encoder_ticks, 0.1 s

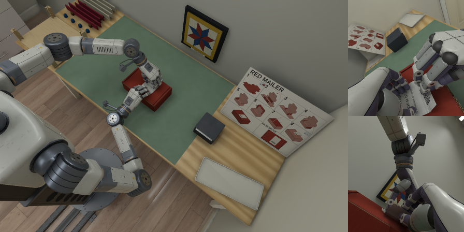R joints 18 29 -60 112 -69 -65 90, 548 -89 901, 89 -4 -46, 46 -2 89, 0, tips 16 40 124, 21 53 125, 4 53 125, -12 51 121, -27 52 110. L joints 76 8 -83 61 99 -58 -41, 603 -94 890, 0 0 -100, -7 100 0, 36, tips 15 -21 124, 21 -72 125, 4 -72 125, -12 -73 122, -28 -75 110. Torso joints 681. Base. Camera 178 -510 1837, 34 20 -92, 60 -80 5
2248,2379,1361,3318,1265,1311,3072,0,16,40,124,21,53,125,4,53,125,-12,51,121,-27,52,110,2914,2138,1104,2739,3172,1392,1582,36,15,-21,124,21,-72,125,4,-72,125,-12,-73,122,-28,-75,110,681,0,0,2048

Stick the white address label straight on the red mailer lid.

2269,2374,1401,3379,1473,1294,2923,3,15,36,124,21,57,125,4,58,125,-13,55,121,-27,57,110,2904,2138,1103,2735,3172,1399,1572,36,16,-21,124,22,-73,125,4,-72,125,-12,-73,122,-28,-75,110,680,0,0,2048
